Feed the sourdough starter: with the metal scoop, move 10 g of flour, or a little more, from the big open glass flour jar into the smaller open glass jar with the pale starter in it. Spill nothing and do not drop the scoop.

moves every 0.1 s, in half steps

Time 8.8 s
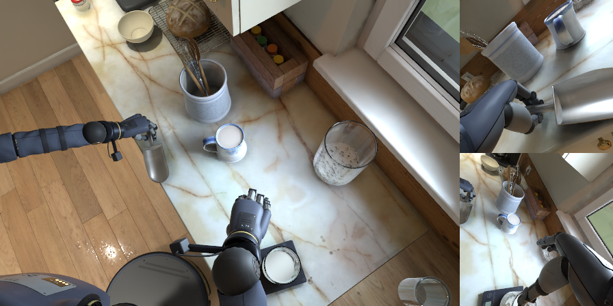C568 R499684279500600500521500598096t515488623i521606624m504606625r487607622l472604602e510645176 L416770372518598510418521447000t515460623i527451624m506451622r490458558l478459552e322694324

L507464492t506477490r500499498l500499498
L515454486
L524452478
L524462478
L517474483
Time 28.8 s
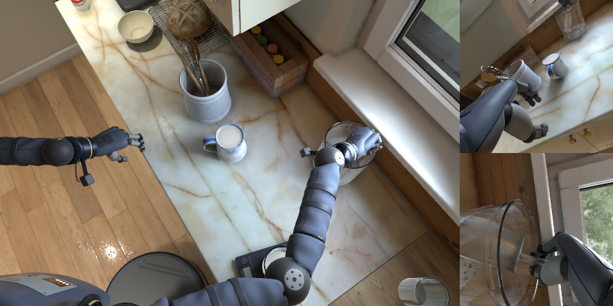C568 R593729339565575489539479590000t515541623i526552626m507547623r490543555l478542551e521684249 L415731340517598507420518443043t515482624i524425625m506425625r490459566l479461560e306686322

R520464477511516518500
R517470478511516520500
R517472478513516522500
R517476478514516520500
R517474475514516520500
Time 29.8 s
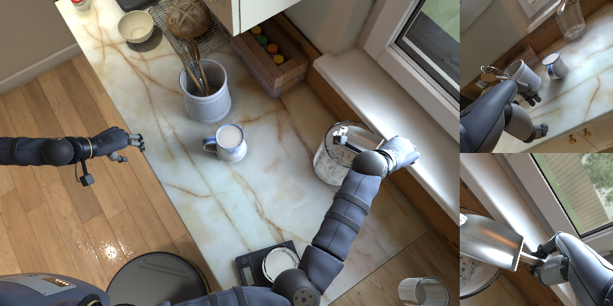C568 R601715325531595498571478566000t516541623i524552626m507547623r490543556l478542551e525678242 L415731340517598507420518443043t515482624i524425625m506425625r490459566l479461560e306686322

R517498465520510520500
R518504468521506518500m498492496
R519510469520504517500
R514510475517504514500t500525489
R510506482513504509500t500525488
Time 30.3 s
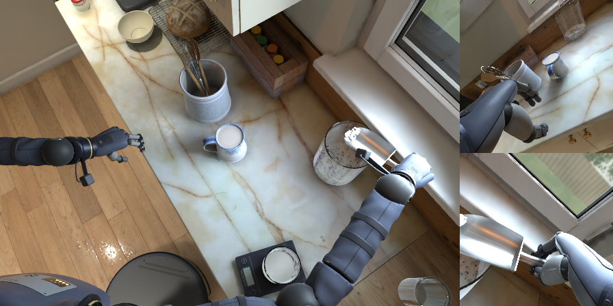C568 R605717317516598513579479558000t516541623i524552626m507547623r490543556l478542551e526678236 L415731340517598507420518443043t515482624i524425625m506425625r490459566l479461560e306686322

R505504491509502505500
Rm498492495
hold
hold
Rm499491494
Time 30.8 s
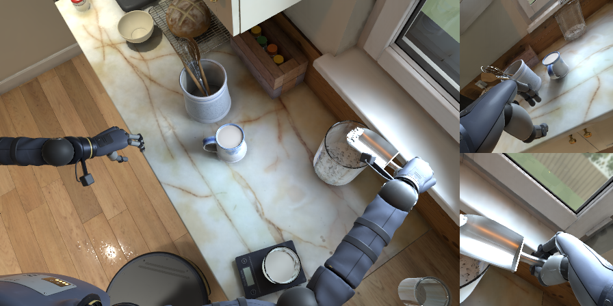C568 R606718316514598517580479556000t515541623i524552626m506547623r490544556l478542551e526678235 L415731340517598507420518443043t515482624i524425625m506425625r490459566l479461560e306686322

Rm499490494
hold
hold
Rm499492495
hold
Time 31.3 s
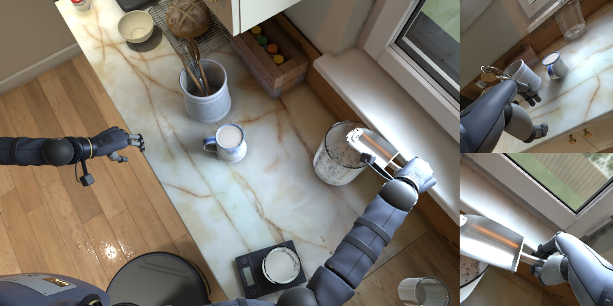C568 R606718316514598517580479556000t515541623i524552626m506547623r490544556l478542551e526678235 L415731340517598507420518443043t515482624i524425625m506425625r490459566l479461560e306686322

R498498499502498501500m499491495
R497498492500496500500m500490494
R493498483500492500500t501524489
R488498474500488500500m499491495
R486498464500482497500m499492495
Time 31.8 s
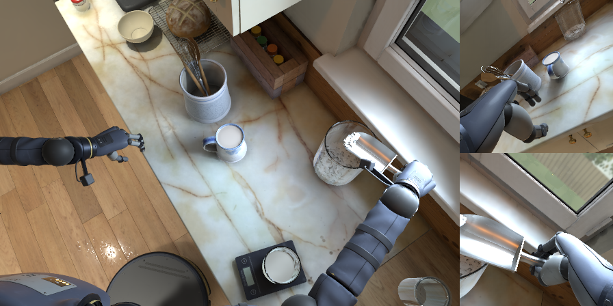C568 R605718313513598517577479561000t515541623i524552626m506546623r490543556l478542551e527677229 L415731340517598507420518443043t515482624i524425625m506425625r490459566l479461560e306686322

R483496456500476497500t500524488
R480494453500474497500m499491494
R477494453501472496500i496487495m500490494
R476496458501470496500
R478496465500468497500t500524489i497486494m499492495
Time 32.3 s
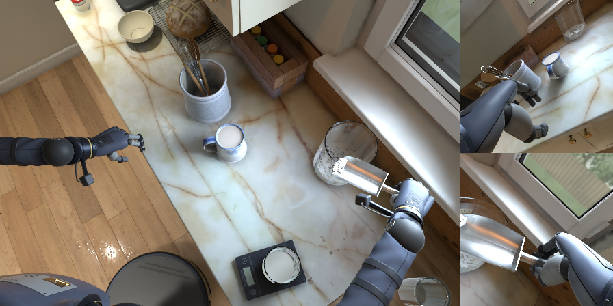C568 R599717301513597520558476578000t515542622i523553626m505546622r490543556l478542551e527669213 L415731340517598507420518443043t515482624i524425625m506425625r490459566l479461560e306686322

R478496470498466496500
R478496476498466496500
R476496482500468497500
R475494486500466497500i495489495
R474496488500466494500t500525488m499493496
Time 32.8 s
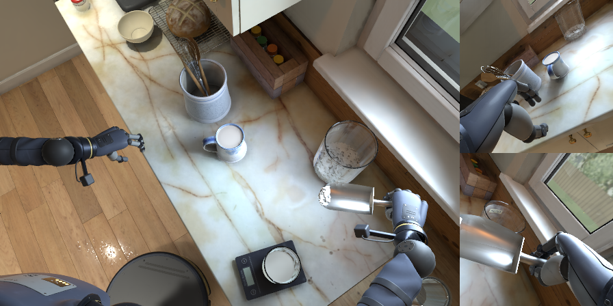C568 R593716295511597523530475592000t515541623i525551625m506546622r490544556l478542551e526663208 L415731340517598507420518443043t515482624i524425625m506425625r490459566l479461560e306686322

R469496489501466496500
R465498488500466497500i496488495
R462498486498466496500
R458500485498466496500
R452502482500468494500
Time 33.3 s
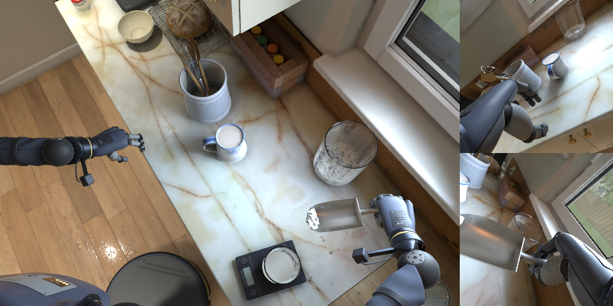C568 R583716292508596525497475597000t515541623i524552625m507547623r490543556l478542551e525660205 L415731340517598507420518443043t515482624i524425625m506425625r490459566l479461560e306686322

R448504481498468496500
R446504480498468496500
R445504478500468497500t499524488
R446506480500470497500e493496478
R450506481500472497500e494504479
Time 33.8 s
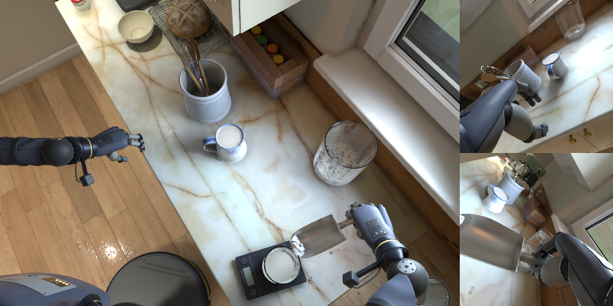C568 R569717286505596527468476592000t515542622i524552625m507547623r490543556l478542551e523656199 L415731340517598507420518443043t515482624i524425625m506425625r490459566l479461560e306686322

R458504482498478499500e493500481
R466502484498484499500e496500486
R478502492498488499500e498502493
R485500495e500506494
R493500499499498502500e498504496
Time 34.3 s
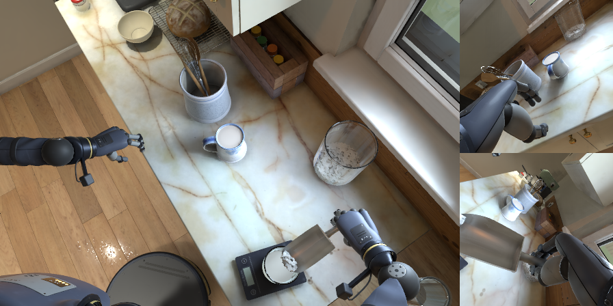C568 R561718283503596527454478586000t515542622i524552625m507547623r490543556l478542551e522656195 L415731340517598507420519443043t515482624i524425625m506425625r490459566l479461560e306686322

Re500502500
hold
hold
hold
hold
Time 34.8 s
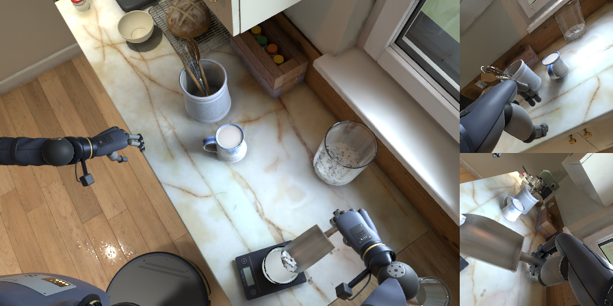C568 R561718283503596527454477586000t515542622i524552625m507547623r490543556l478542551e522657195 L415731340517598507420518443043t515482624i524425625m506425625r490459566l479461560e306686322

R501494493500504497500
R500490484502510491500
R501482474505518485500e475484449
R499474465509524481500e462490428
R497472458511530478500e453490420
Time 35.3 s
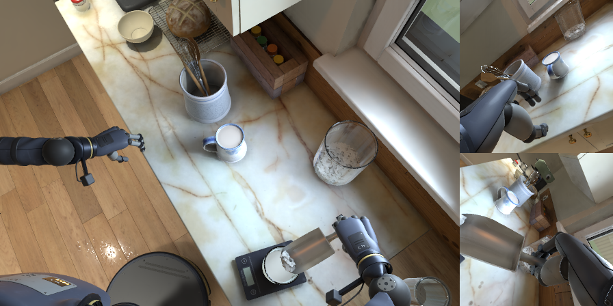C568 R562715278517594529463479591000t515542622i524552625m507547623r490543556l478542551e517654184 L415731340517598507420518443043t515482624i524425625m506425625r490459566l479461560e306686322

R494474455510532477500e449488424
R489474458508530475500e445488429
R482472463508526472500e445468442
R478472468506526471500t498524489e446434461
R474472469503524469500
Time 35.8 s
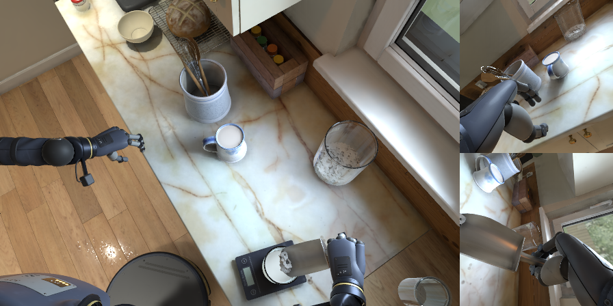C568 R559707267548583528484477596000t515542622i524552625m507547623r490543556l478542551e503645168 L415731340517598507420518443043t515482624i524425625m506425625r490459566l479461560e306686322

R467470474502522464500t498524488
R463470479500522463500e461362554
R462474486502518467500
R468478488503514469500
R472482489506504471500
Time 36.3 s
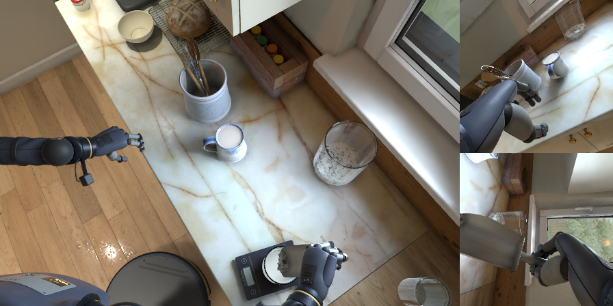C568 R551699261576563518495478597000t515542622i524552625m507547623r490543556l478542551e493617177 L415731340517598507420518443043t515482624i524425625m506425625r490459566l479461560e306686322

R474486491509494474500
R471488496509484474500
R466488502507476474500
R460488510504472471500
R455490512503468469500
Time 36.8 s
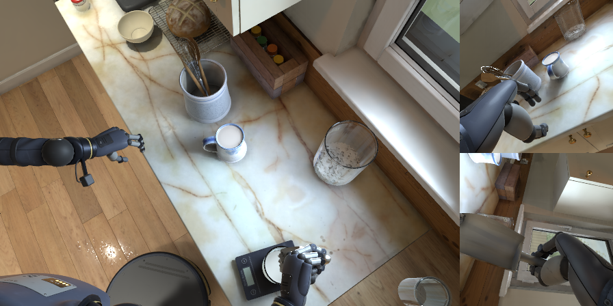C568 R542695261585539535473476593000t515542622i524552625m507547623r490543556l478542551e491622170 L415731340517598507420519443043t515482624i524425625m506425625r490459566l479461560e306686322

R455492509503466469500
R456496505503468469500
R457498497505470470500
R457500495506472471500
R460504489509474471500
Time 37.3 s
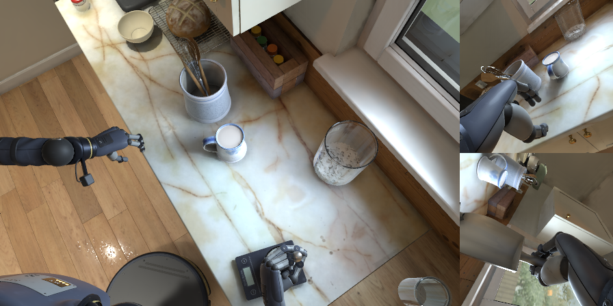C568 R529693263579512561441485579000t515542622i524552625m507547623r490543556l478542551e491627166 L415731340517598507420518443043t515482624i524425625m506425625r490459566l479461560e306686322

R459506480515476471500
R460510473519480469500
R459516467520482467500
R464520466522486469500
R469520468521488470500
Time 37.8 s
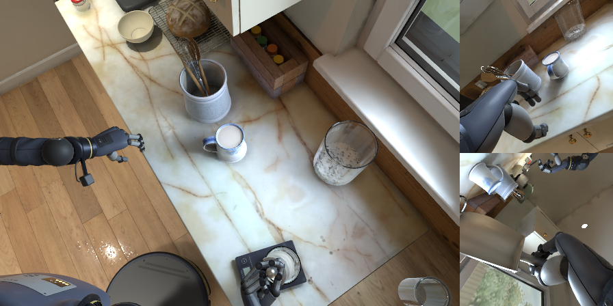C568 R517695256565478573424492565000t515542622i524552625m507547623r490543556l478542551e495637164 L415731340517598507420518443043t515482624i524425625m506425625r490459566l479461560e306686322

R478518476517490478500
R485514484512494484500t497523489
R492508491506496490500
R497504495
R500500500500500500500
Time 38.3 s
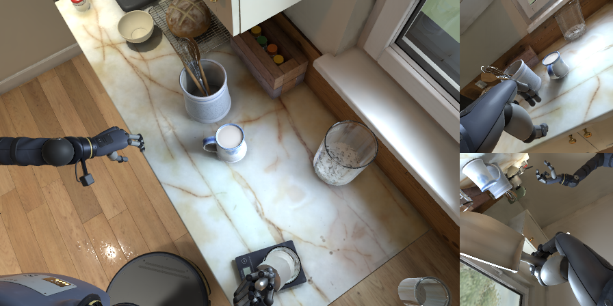C568 R513697252556463574420496559000t515542622i524552625m507547623r490543556l478542551e499644164 L415731340517598507420518443043t515482624i524425625m506425625r490459566l479461560e306686322

R505494504497500503500
R515484513491500511500
R529472522483500520500
R541464533474500530500
R548460542470500538500
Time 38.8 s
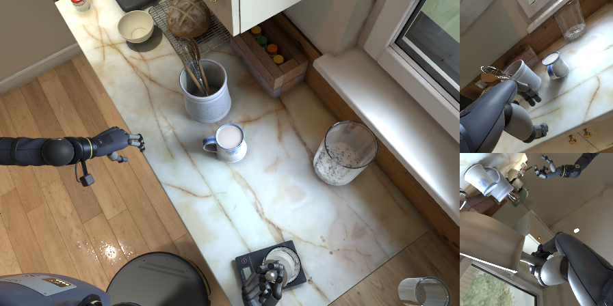C568 R519693257560481578420492560000t515542622i524552625m507547623r490543556l478542551e495633166 L415731340517598507420519443043t515482624i524425625m506425625r490459566l479461560e306686322

R554464547467502541500
R559472548466502542500
R562480548466500542500
R560488547466500542500e510452556
R556494546469502539500e516462561
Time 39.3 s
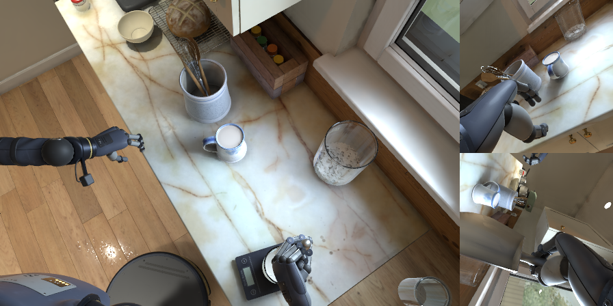C568 R535688270558530576425482564000t515542622i524552625m507547623r490543556l478542551e494615179 L415731340517598507420519443043t515482624i524425625m506425625r490459566l479461560e306686322

R550500540473502535500
R536504529478500526500
R521502518487500515500
R509500508493502508500
R503500500
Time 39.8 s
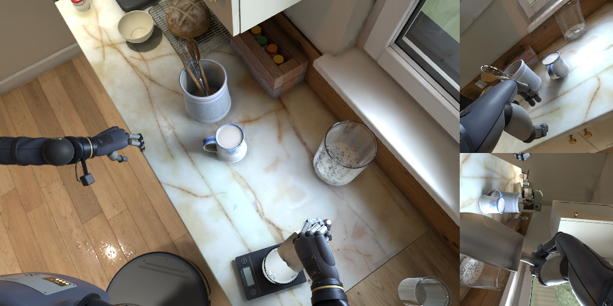C568 R543690277550554568430479568000t515542622i524552625m507547623r490543556l478542551e498610192 L415731340517598507420518443043t515482624i524425625m506425625r490459566l479461560e306686322

hold
hold
hold
hold
hold
